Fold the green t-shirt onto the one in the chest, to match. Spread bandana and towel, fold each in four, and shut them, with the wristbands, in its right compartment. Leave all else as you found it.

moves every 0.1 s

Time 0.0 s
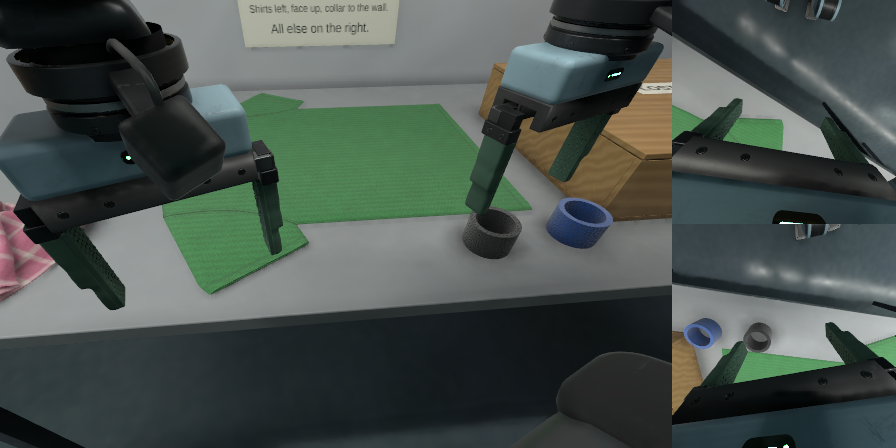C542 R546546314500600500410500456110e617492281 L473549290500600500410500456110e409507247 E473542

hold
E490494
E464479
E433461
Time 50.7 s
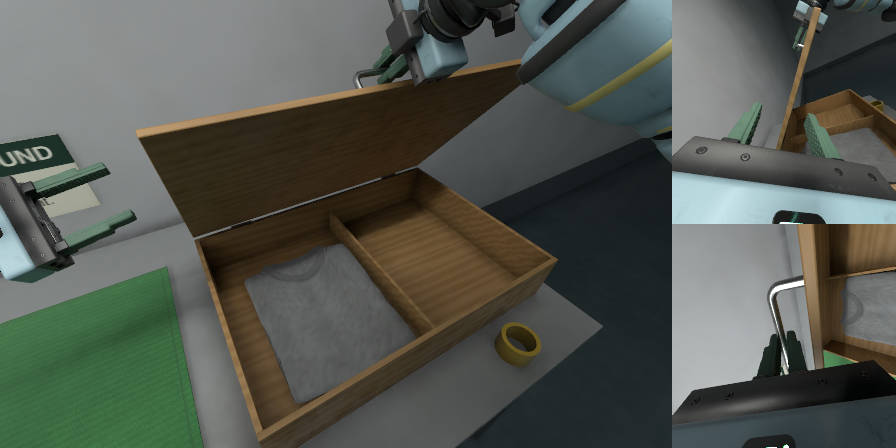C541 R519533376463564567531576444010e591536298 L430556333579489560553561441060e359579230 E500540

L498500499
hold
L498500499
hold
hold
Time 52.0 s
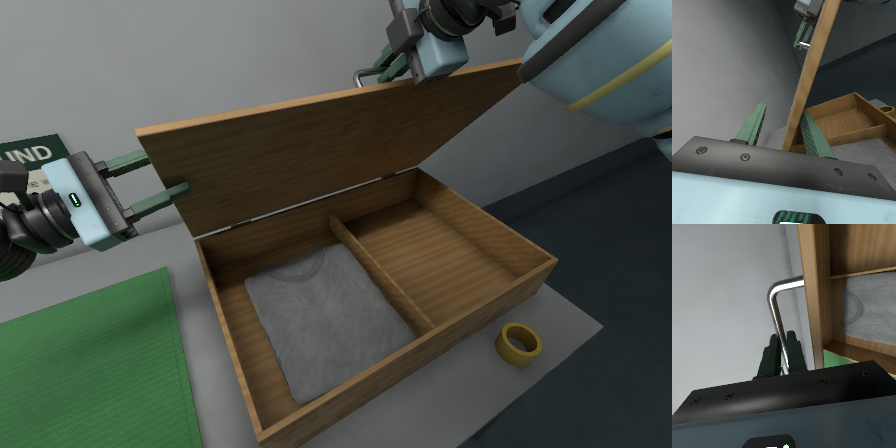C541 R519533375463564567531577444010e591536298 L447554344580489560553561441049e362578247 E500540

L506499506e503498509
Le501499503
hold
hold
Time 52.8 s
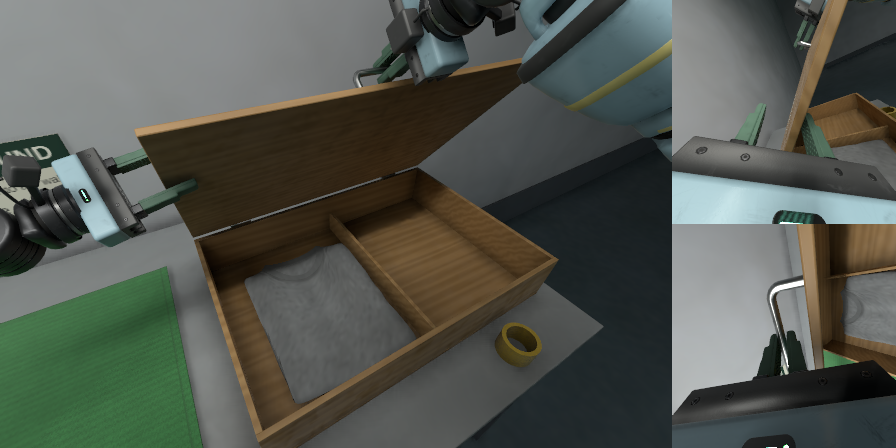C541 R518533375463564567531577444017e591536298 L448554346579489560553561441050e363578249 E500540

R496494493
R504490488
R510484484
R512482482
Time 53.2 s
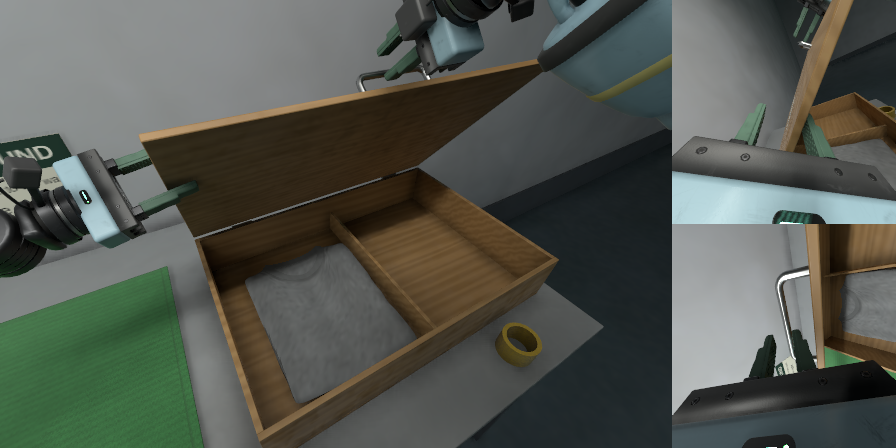C540 R520527370462564567532577445024e594534297 L448554345580490559552561440050e363578249 E500540

R511484482500499500500
R510484483
R510484484
R510484483
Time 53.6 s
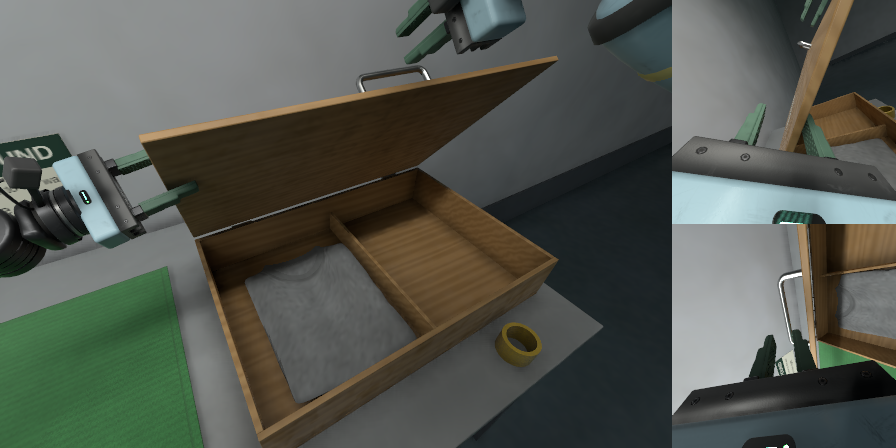C540 R525520362461563567532577445024e598531294 L448554345580490559552561440050e363578249 E500540

R508487487
R503495494
hold
R500500501 L499498502500499499500
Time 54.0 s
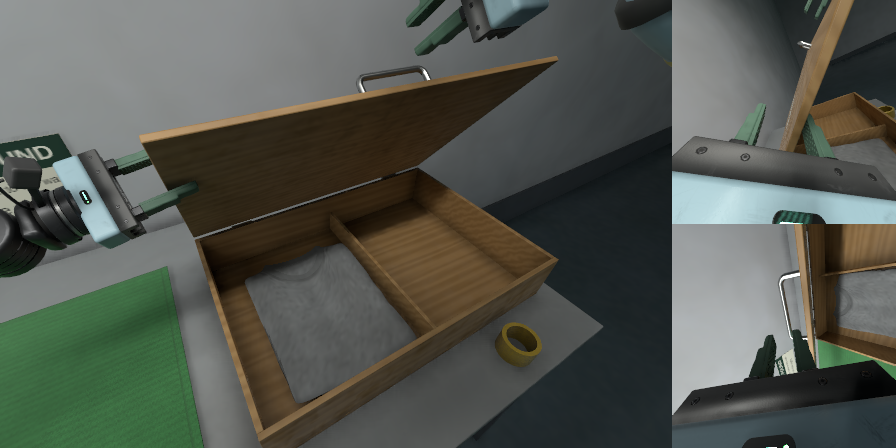C540 R526518360461564567532577445024e600530293 L448554345580490559552561440050e363578249 E500540

hold
hold
L495492510498498497500
L490486518496496495500
L486482524494495493500
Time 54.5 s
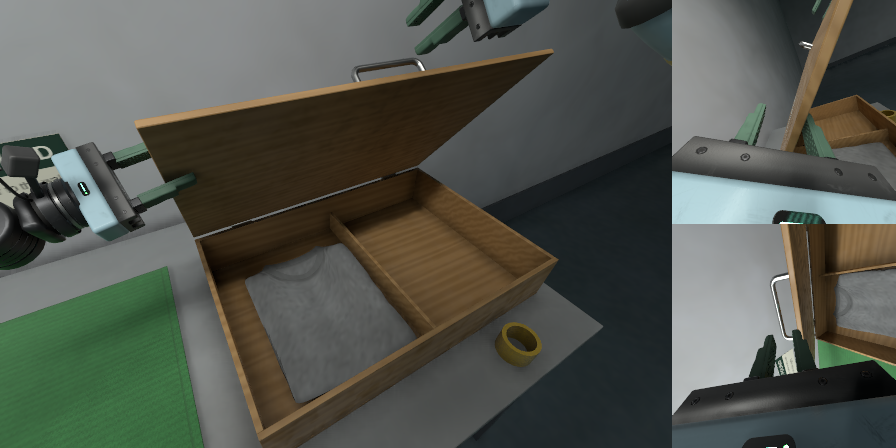C540 R526518360461564567532577445024e600530293 L446552349578489561555557439050e363576251 E500540

L484482527492495492500
L481482530490495491500
L479483532490495491500
L478485533490495491500
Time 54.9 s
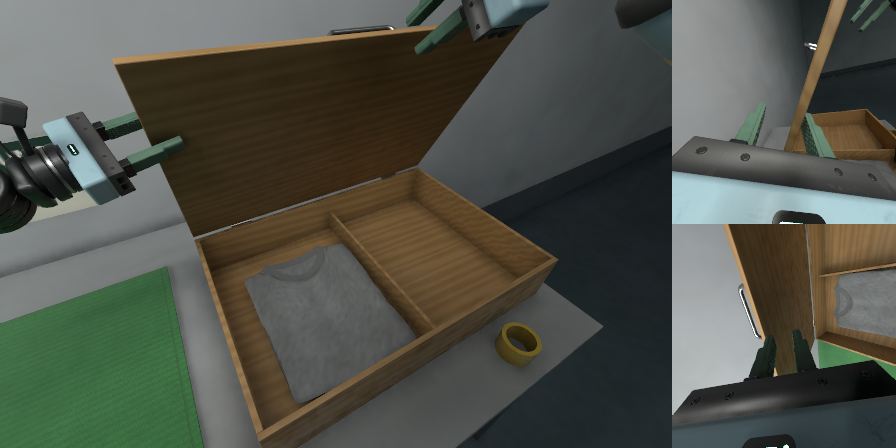C540 R526518360461564567532577445024e600530293 L439545361574490567564541436050e364570257 E500540

L478487533489494491500
L477489534489494491500
L477491534489494491500
L479494531489495492500
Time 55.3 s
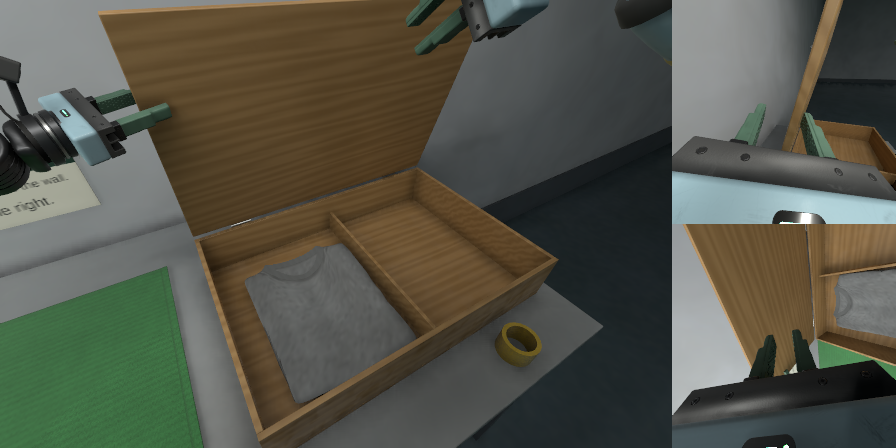C540 R526518360461564567532577445024e600530293 L432541373568492573572524435050e366565265 E500540

L481496528490496493500
L483498526492496494500
R500500500 L485499523493496495500
L487500520493496496500
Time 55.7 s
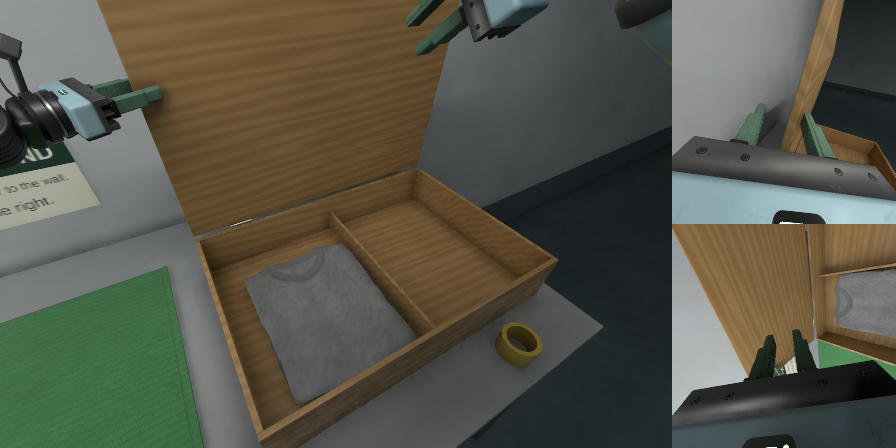C540 R526518360461564567532577445024e600530293 L424539385563496577577507437050e370561271 E500540

L489500517494497496500
L491501514495498497500
L493501511496498498500
L496501506
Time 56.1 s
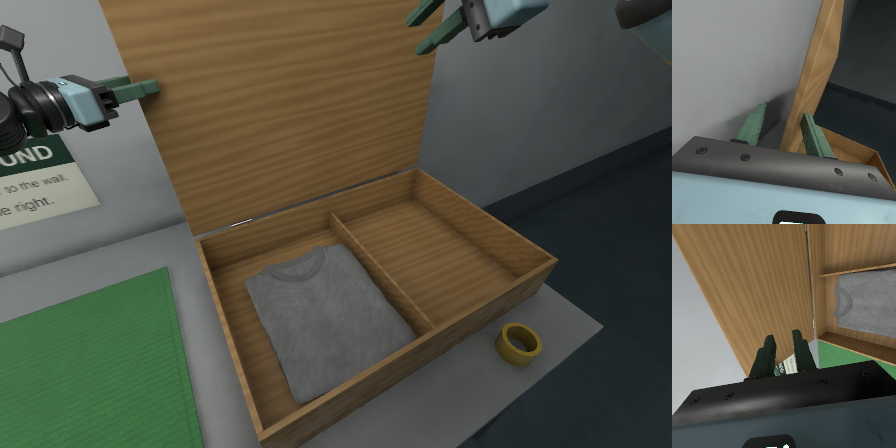C540 R526518360461564567532577445024e600530293 L419539393560501580580497440049e373559275 E500540

L499501502499500500500
L500500500
hold
hold
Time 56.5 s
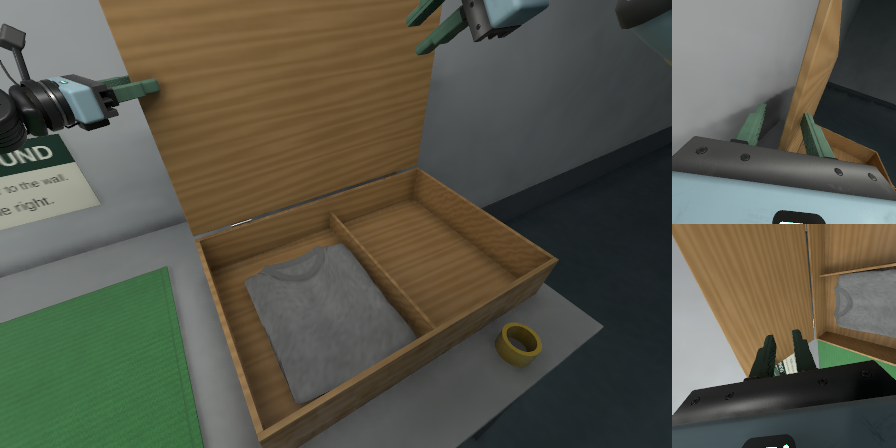C540 R526518360461564567532577445024e600530293 L419540393560501580580497440049e373559275 E500540

hold
L501500500
L501500501
hold
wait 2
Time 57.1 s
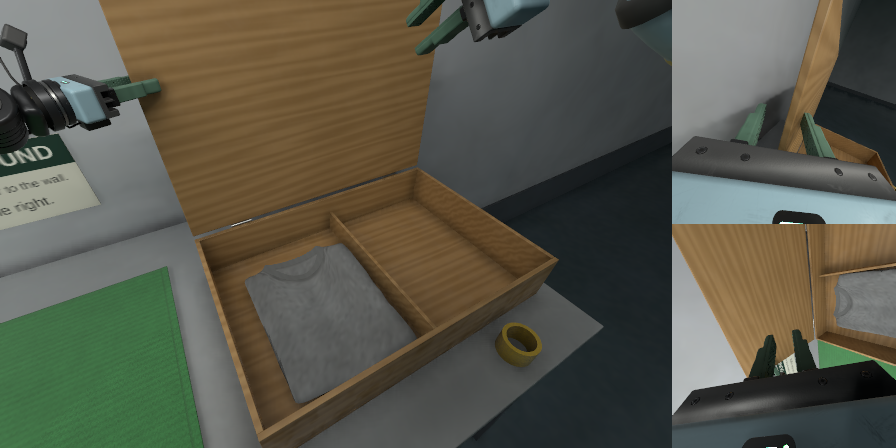C540 R526518360461564567532577445024e600530293 L420540394560501580580497440049e373559276 E500540

L498501503498499499500
L496502507497499498500
L495502510496499498500
L494502511496499498500
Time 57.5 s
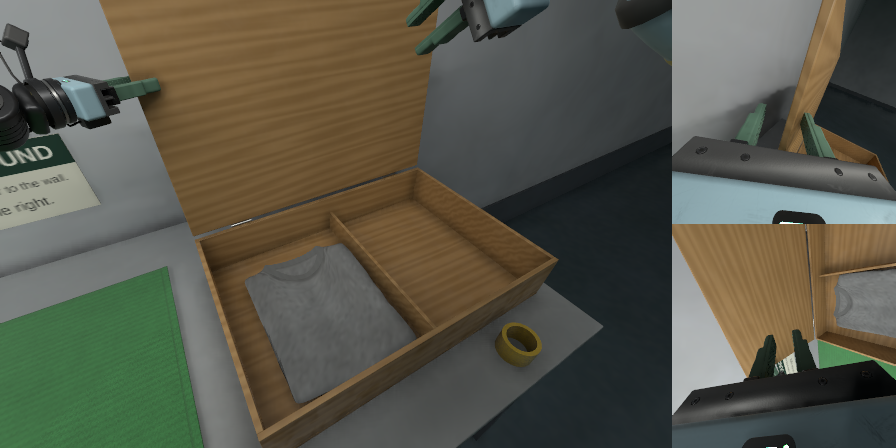C540 R526518360461564567532577445024e600530293 L418540396559503581581492441049e375558277 E500540

L494502510497499498500
L495502508497499498500
L496501506497499498500
L497501505498499499500
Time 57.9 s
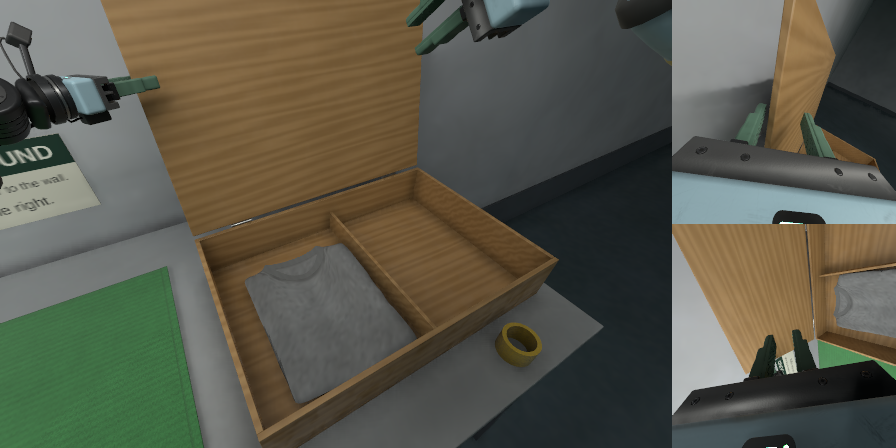C540 R526518360461564567532577445024e600530293 L416541400558505581581488443049e377557280 E500540

L498501503
hold
hold
L500500501499500500510
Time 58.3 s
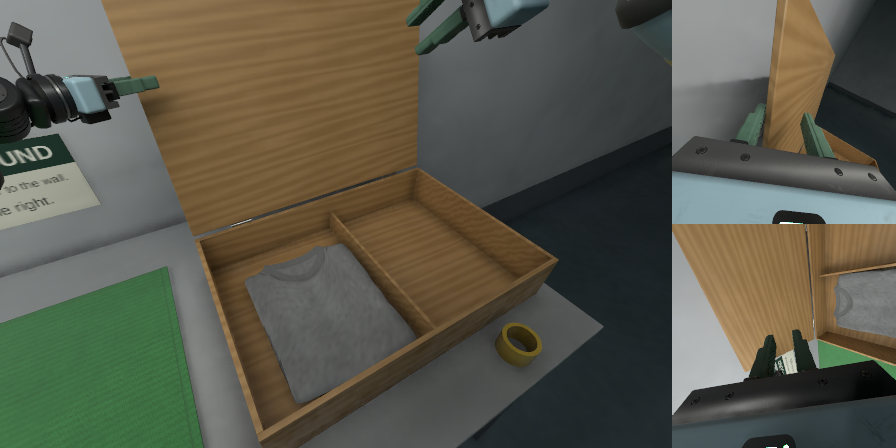C540 R526518360461564567532577445024e600530293 L415541401558506582581487444050e378557281 E500540

L498501502499499500520
L497501503
L495501503500500500513
L495501503
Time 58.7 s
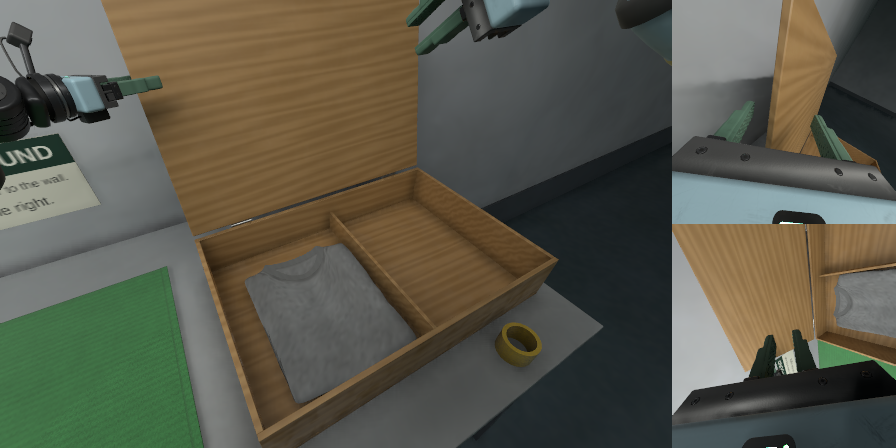C540 R526518360461564567532577445024e600530293 L414542402557507582582486444080e379556282 E500540

L495501503500500500510
L495501503
L495500503500500500510
L496500503
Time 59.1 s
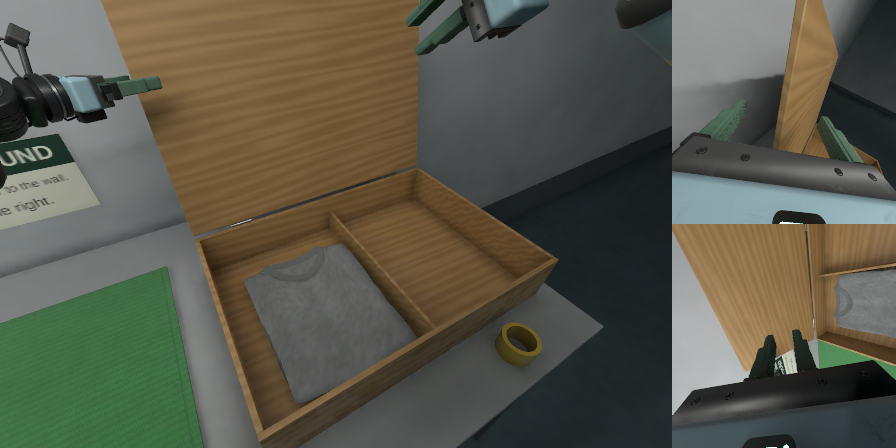C540 R526518360461564567532577445024e600530293 L412542404557507582582486444100e380556283 E500540

L495501504500500500510
L495501504
L495501503
hold
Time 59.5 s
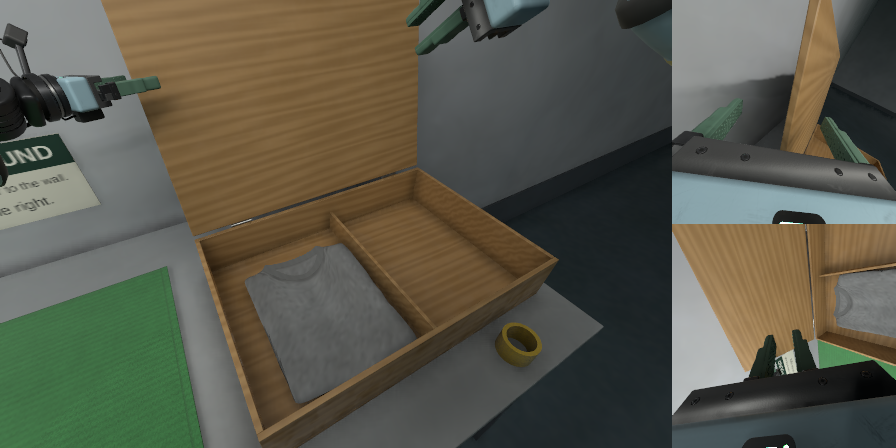C540 R526518360461564567532577445024e600530293 L410542405557507582582486444110e382556284 E500540

hold
hold
R504505494498506501520 L489498484
R509510488495511503500 L478497468e468501468
R510512484494513504500 L472496460e466499462
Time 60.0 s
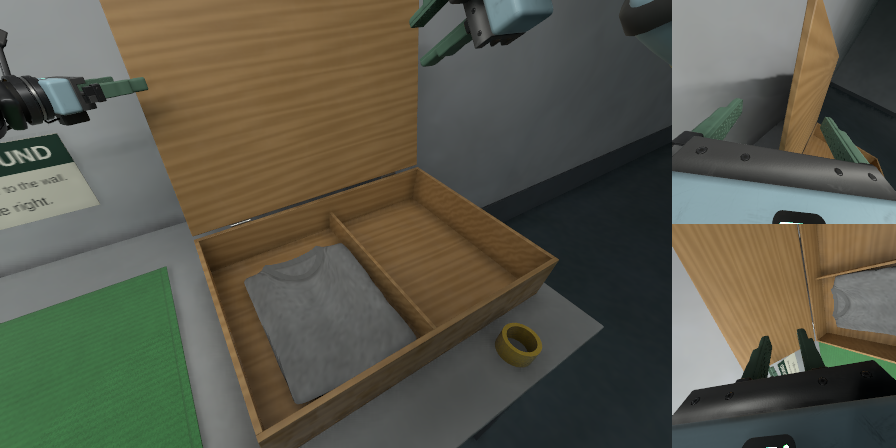C541 R528520357465565568526576440044e602530292 L405542398557507582582486444110e375556277 E500540

R509512484494513503500 L476498462501501501460
R510514489494512503500 L489503469502505505460
R510518493494511503500 L502513476503510509460
R509517493495510503500 L508513478504513511460
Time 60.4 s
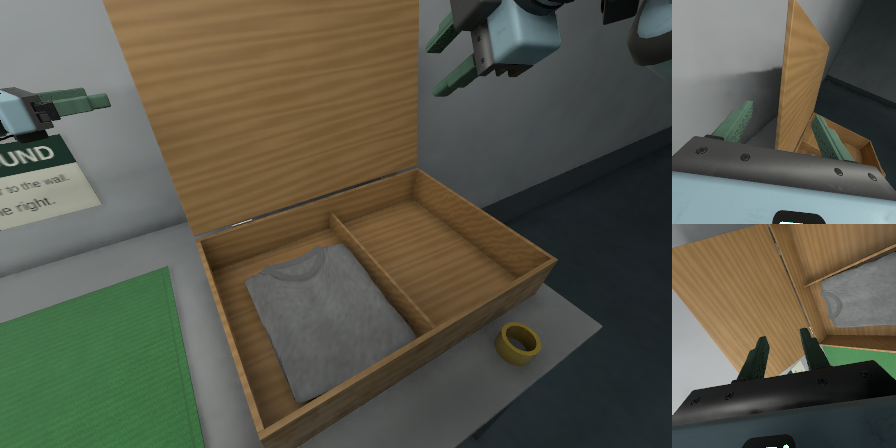C540 R532527352474569567510571430044e605532291 L399544385562508578578493438075e367558267 E500540

R508516492495510503500 L507513477504513511469
R508515491495510503500 L507513476504512511500
R508516492495510502500 L507514477504512511500
R509517492495510502500 L507514477504512511500
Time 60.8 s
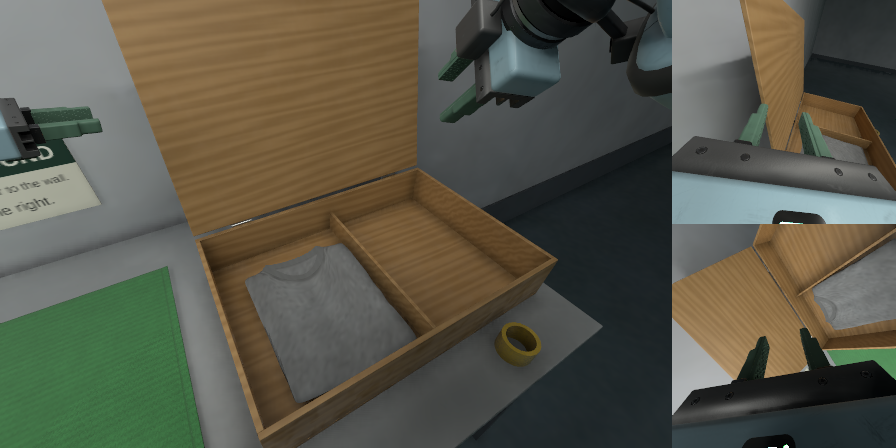C540 R535533349480573566498567426044e607534290 L402549376572514568567508426044e364560263 E500540

R509517493495511503500 L507514477504512510500
R509516492495511503500 L507514477504513510500
R508516491495510503500 L506515477503513511500
R508516492495510503500 L506514477503512511500
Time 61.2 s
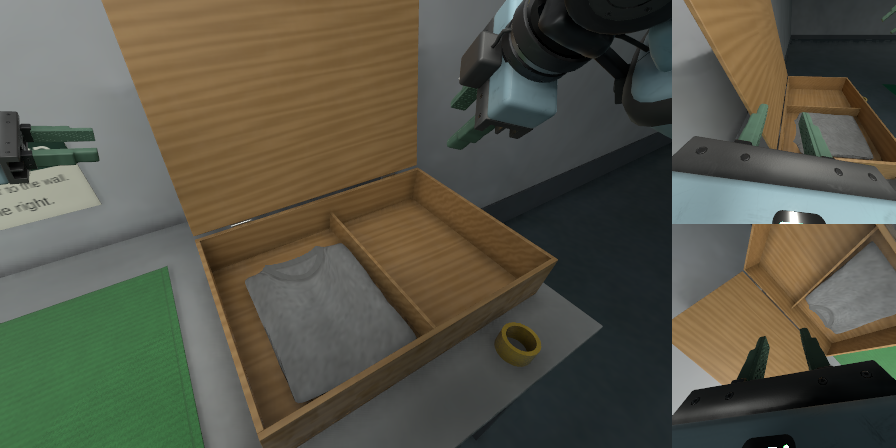C540 R540541344488577562481560422044e609537290 L405556364582524553547524415044e363561260 E500540

R508516492495510503500 L506514477504512511500
R508516491495510502500e505502497 L506515477504512511500e495496492
R508517491495510502500e507497495 L506515476504512511500
R508516491495510503500e508495494 L505514476504512511500
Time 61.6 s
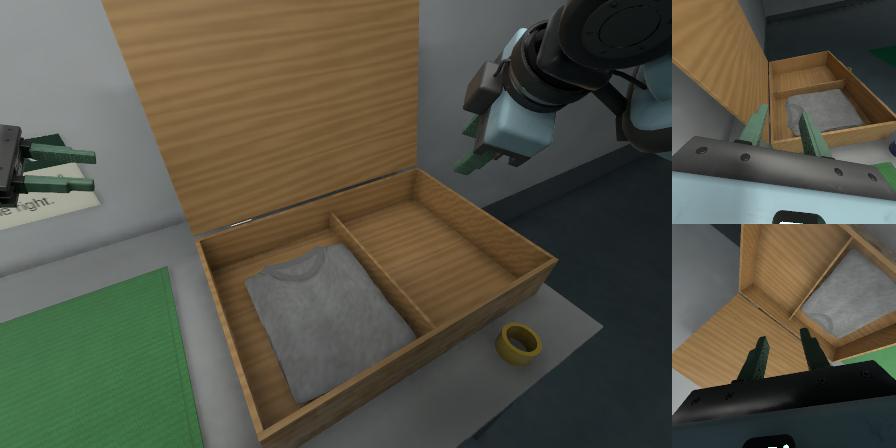C540 R543548340495581558466553422044e611538288 L408562353585535540527536411044e361559256 E500540

R508515492495510503500e507498495 L505514477504512511500
R508516492495510503500 L505515477503512511500
R508516491495511503500 L505514477503512511500
R508517491494511503500e505501496 L505515477503513510500
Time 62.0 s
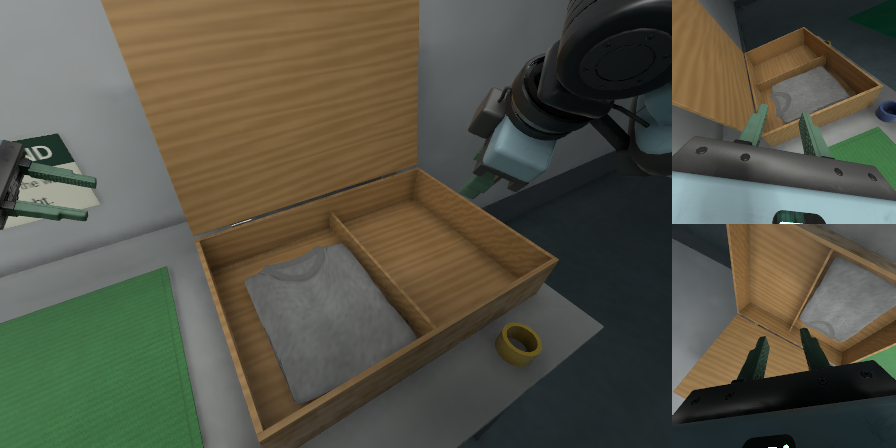C540 R546554337499585553454546425044e614538286 L409567344584546528506544410044e359558252 E500540

R508516491495510503500e507496493 L504515477504513510500
R508516491495510503500e507498494 L504515477504512511500
R508517491495510503500 L505514477504512511500
R507518491495510503500 L507515481504512511500
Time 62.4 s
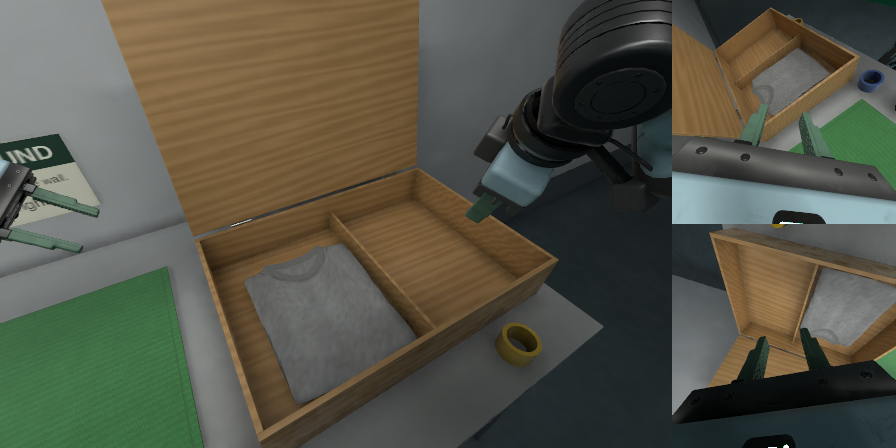C540 R550562332503589545438537431044e616538284 L412575333579559515479549415044e358557249 E500540

R506518492495510502500 L510514484504512511500
R505519492495510502500 L512516485503512511500
R505519492495511503500 L513516485504512511500
R505519492495511503500 L513515485504512510500
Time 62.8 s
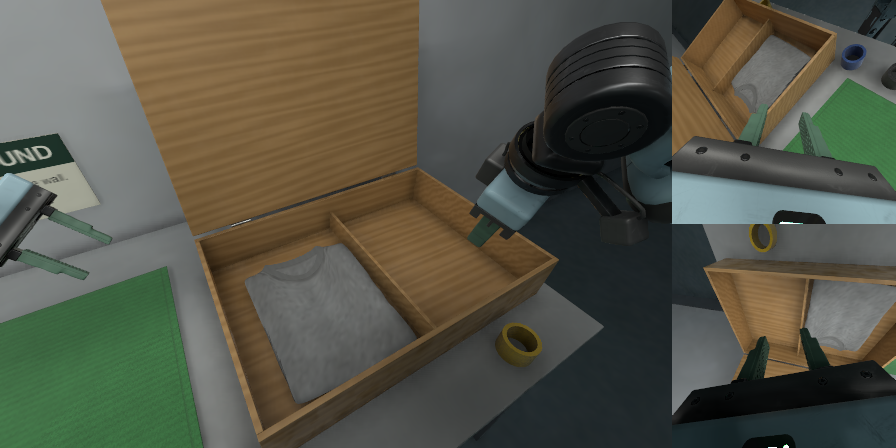C540 R552569329506592539428531438044e618542283 L416581327571570506459548423044e358557249 E500540

R505519492495510503500 L512515485504512510500
R505519492495510503500 L511515486504512511500
R505519492495510503500 L511515486504512511500
R505519492495510503500 L512515486504512511500
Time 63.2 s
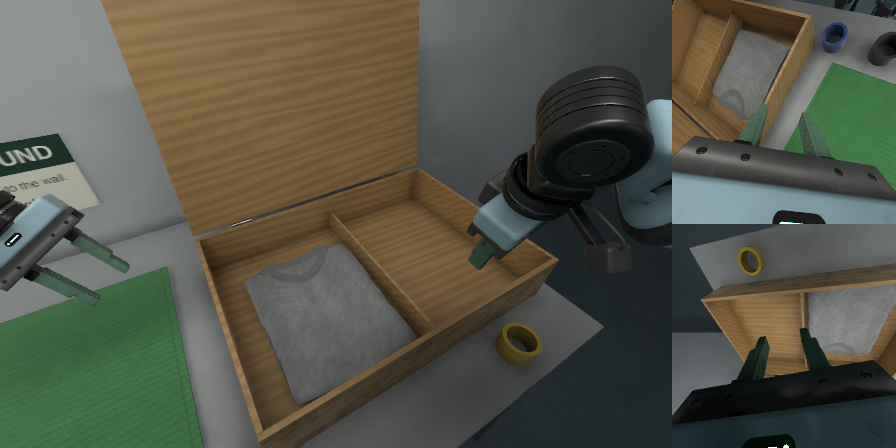C540 R554578325507595531417523448044e619546282 L421588320560580499438545435044e358558251 E500540

R505519491495510503500 L512515485503512511500
R505518491495510503500 L511514486503512511500
R505518492495510503500 L511514486504512510500
R504519492495511503500 L511515486504512510500
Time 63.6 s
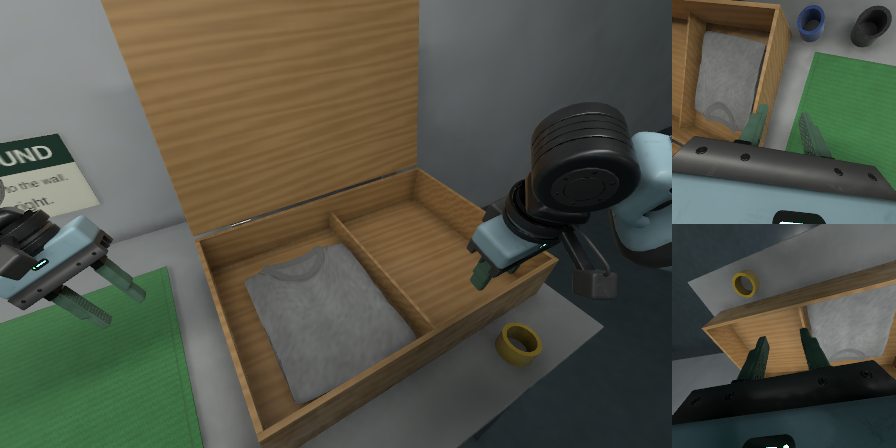C540 R557587321507597521409515462044e621550280 L427595313543590494419536453044e360559253 E500540

R504519492495511503500 L511515486504512511500
R505518492495510503500 L511514487504512511500e504501509
R505518492495510503500 L511514487504512511500
R504519491495510503500 L511514487504512511500
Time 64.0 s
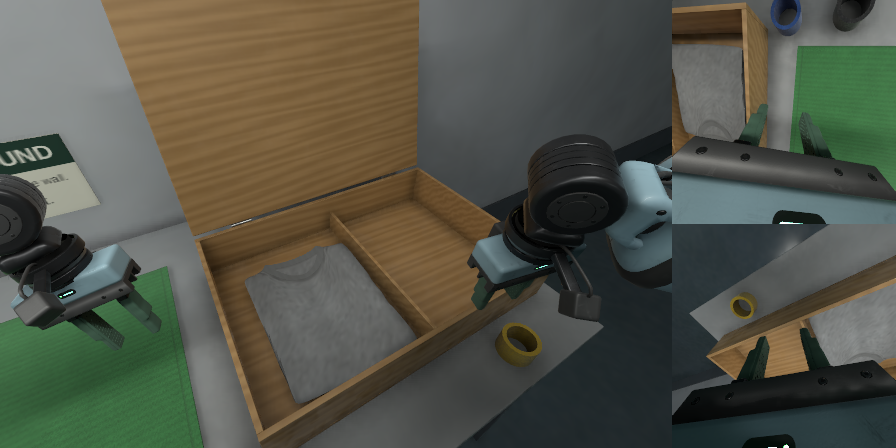C540 R559595317505599513403508477044e623555277 L431601307526596494407524471044e362561257 E500540

R504519492495510503500e505505493 L511514487504512510500
R504519492495510503500 L511513487504511510500
R504518492495510503500 L511514487504511511500
R504519491495510503500 L511514487503512511500
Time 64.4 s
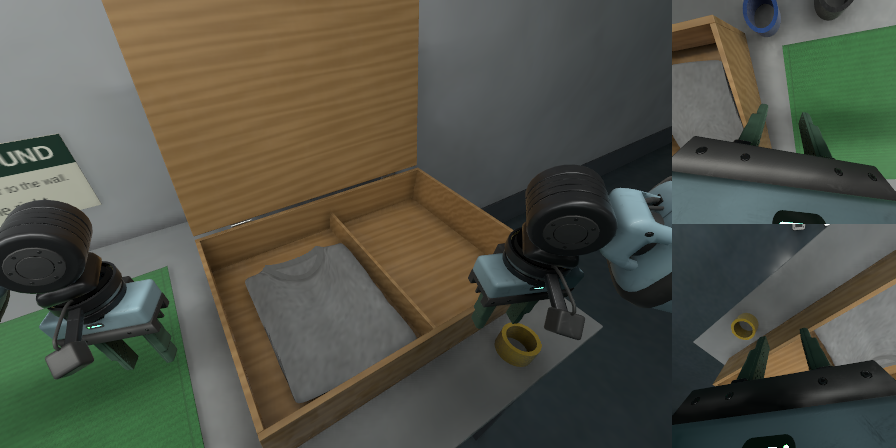C540 R560604314502600505400503492044e626558274 L436608301510600497401509489044e365564263 E500540

R504517493496510503500 L511512488503511510500
R503510495497506501500 L507508493502507506500
R501503498
hold
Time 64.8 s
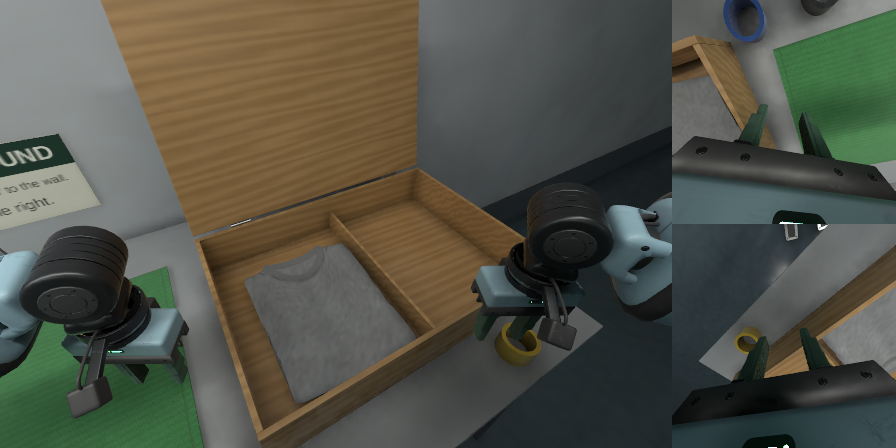C540 R562609312500600500400500501044e627560272 L439611298500600500400500501044e369567267 E500540

L499500500500500500500
hold
B499502502
B497506506
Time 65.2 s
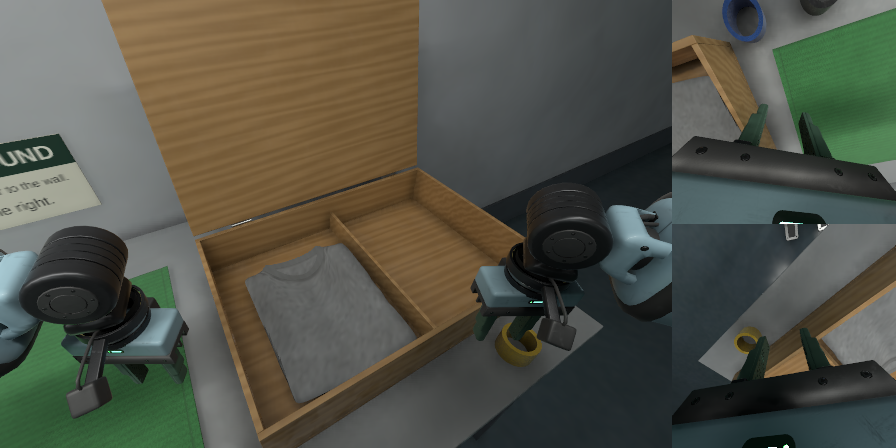C540 R561609312500600500400500501044e626560272 L439611298500600500400500501044e368566267 E500540

B495510510
B493514514
B491518518
B489521521
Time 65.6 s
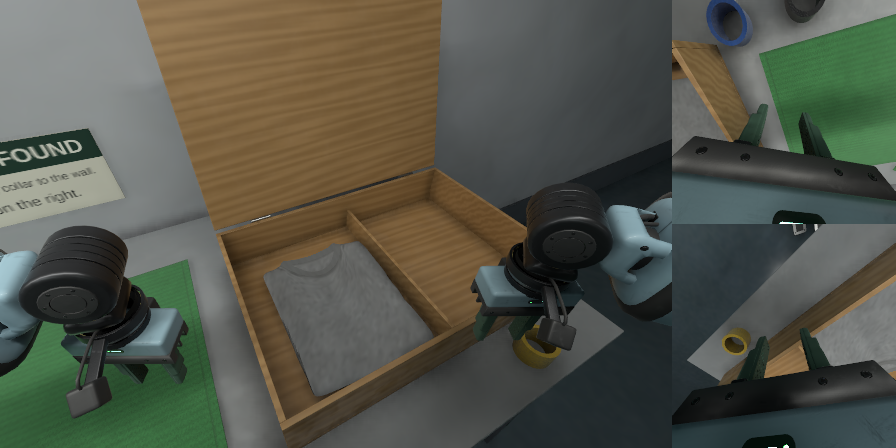C540 R561609312500600500400500501044e626560272 L439611298500600500400500501044e368566267 E500540

B488524524
B486527527
B485530530
B484532532
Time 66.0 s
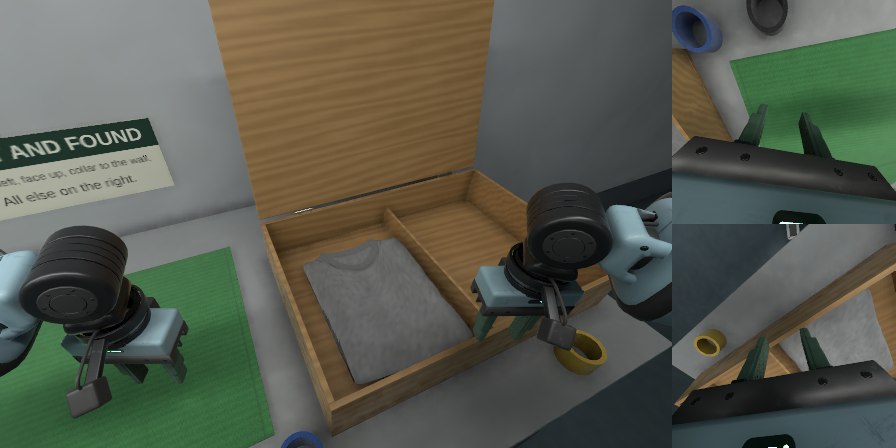C541 R561609312500600500400500501044e627560272 L439611298500600500400500500044e368566267 E500540

B482534534
B481536536
B481537537
B481537537
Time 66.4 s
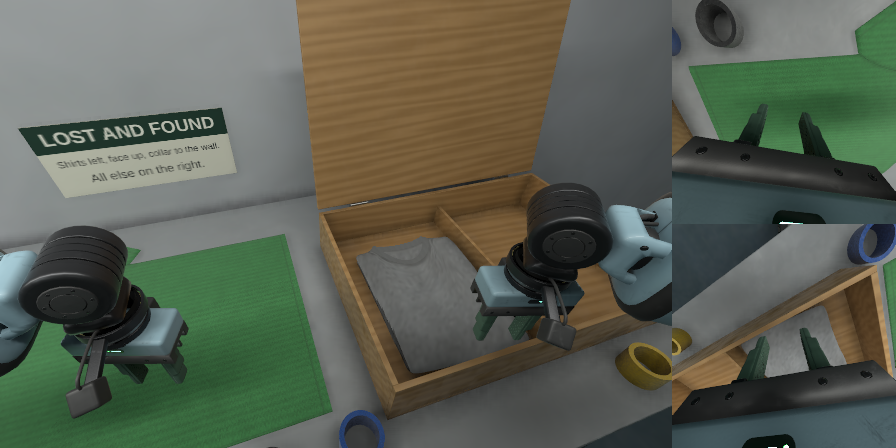C540 R562609312500600500400500501044e627560272 L439611298500600500400500501044e369566267 E500540

B481537537
B481536537
B481536536
B482535535
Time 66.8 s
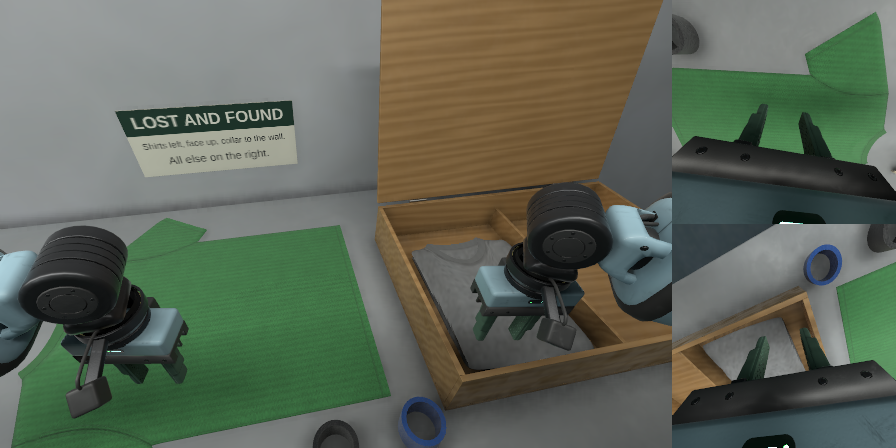C540 R562609312500600500400500501044e624560273 L439611298500600500400500501044e366566264 E500540

B483533533
B484531531
B485529529
B486526526
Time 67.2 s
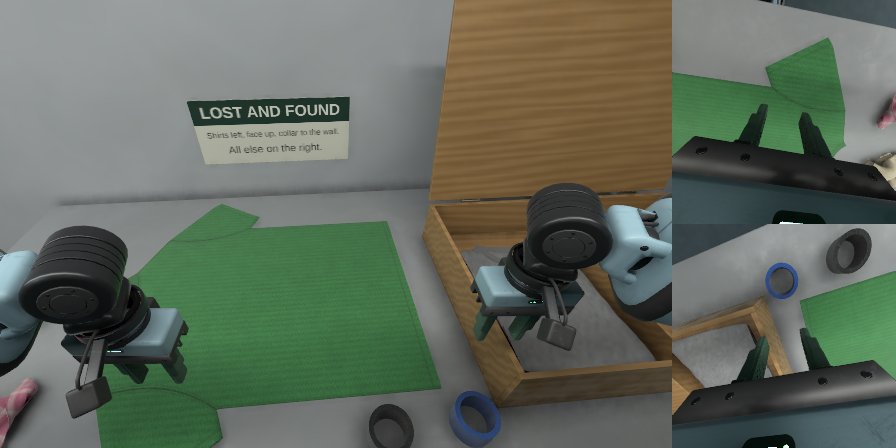C540 R562609312501600500400501501044e627560272 L439611298500600500400500501044e369566267 E500540

B488522523
B490519519
B492516516
B494512512
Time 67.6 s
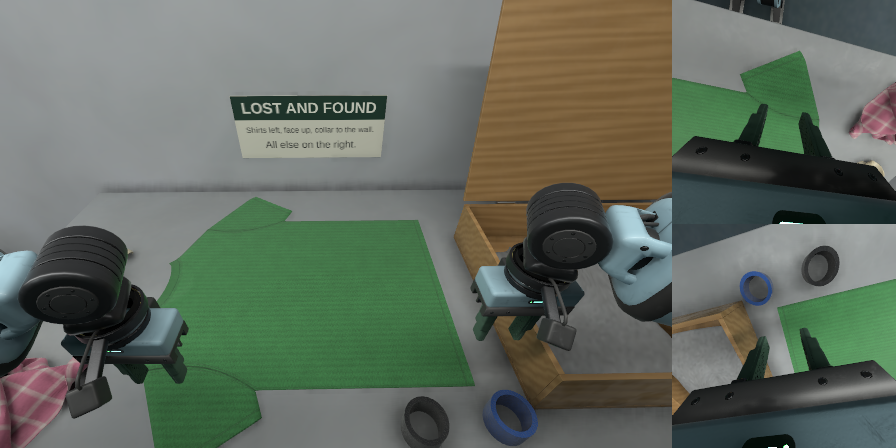C540 R562609312501600500400501501044e627560272 L439611298500600500400500501044e369566267 E500540

B496508508
B498504504
hold
hold
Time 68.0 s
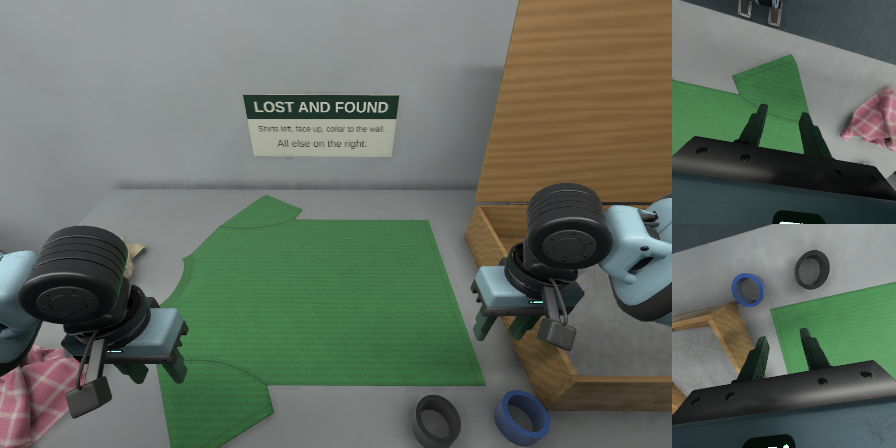C540 R562609312501600500400501501044e627560272 L439611298500600500400500501044e369566267 E500540

E500502
E500511
E500522
E500525
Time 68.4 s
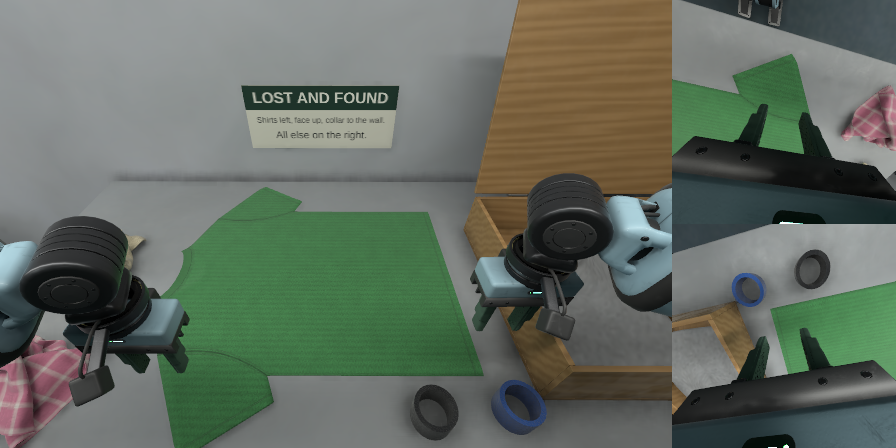C543 R562608312500600500400500501044e627559273 L439611299500600500400500501044e369566268 E500542

hold
hold
hold
hold
hold
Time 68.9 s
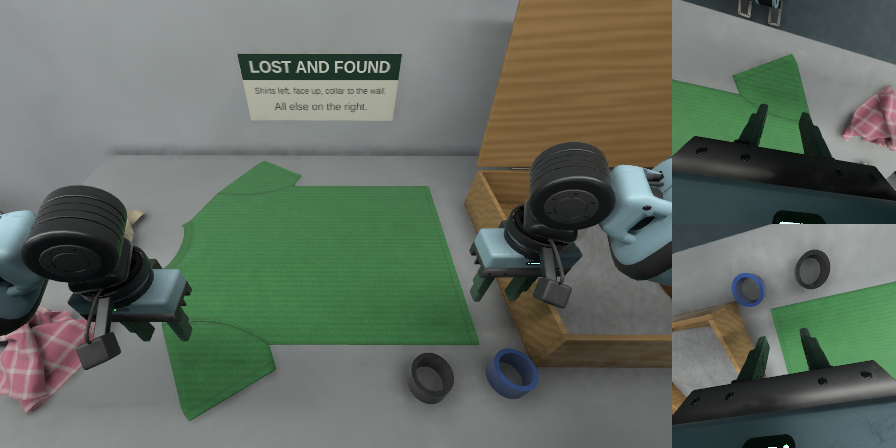C546 R562606313500600500400500501044e627558273 L439609299500600500400500501044e369564268 E500546

hold
hold
R500518501 L500517495
R500536502 L501534489
R501543502 L501540487
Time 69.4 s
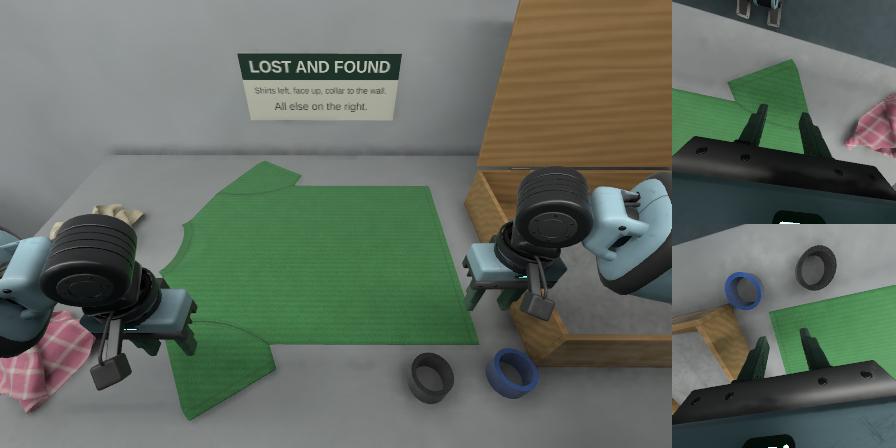C546 R562617313501600500400501501044e626561273 L439619296500600500400500500044e368567266 E500546

R501541502 L501539488
R501542502 L501539488
R501542502500500501500 L501539488
R500542502e496514499 L501539488500501500500
